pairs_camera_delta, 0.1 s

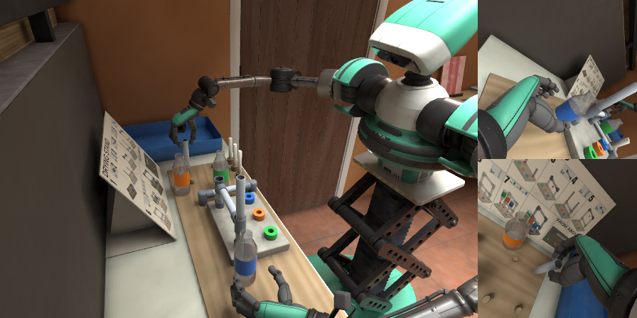R -199 -62 1075, 0 86 52, -94 17 -29, 28, tips 15 24 125, 24 67 126, 6 67 126, -10 40 66, -21 39 60. L 36 258 643, -35 -41 84, 94 -17 31, 68, tips 15 -5 124, 21 -88 125, 3 -88 125, -13 -88 122, -27 -91 109. Camera 639, 1 -86 -51

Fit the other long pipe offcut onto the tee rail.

R: position x=+1 y=+3 z=+2 rotation rx=+0.0 ry=+0.0 rz=+0.1 grip=-11 thumb thumb_x=+0 thumb_y=+7 thumb_z=+0 index index_x=+0 index_y=-5 index_z=+0 middle middle_x=+0 middle_y=-4 middle_z=+0 ring ring_x=+0 ring_y=+0 ring_z=+0 little little_x=+0 little_y=+0 little_z=+0 | L: position x=+0 y=+0 z=+0 grip=+1 thumb thumb_x=+0 thumb_y=+0 thumb_z=+0 index index_x=+0 index_y=+0 index_z=+0 middle middle_x=+0 middle_y=+0 middle_z=+0 ring ring_x=+0 ring_y=+0 ring_z=+0 little little_x=+0 little_y=+0 little_z=+0
